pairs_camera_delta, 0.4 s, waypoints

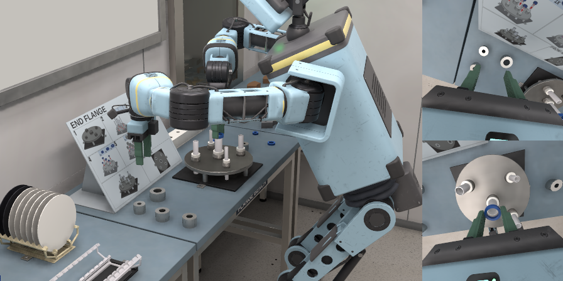R 23 -26 2112, 1 93 37, 42 -34 84, 35. L -197 47 1872, 1 93 37, 27 -36 90, 53. Base. Camera 908, -1 -93 -37

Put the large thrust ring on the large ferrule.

R: position x=+0 y=+13 z=+5 grip=-5 | L: position x=+0 y=+0 z=+0 | base forward=+0 left=+0 turn_left=+0.0
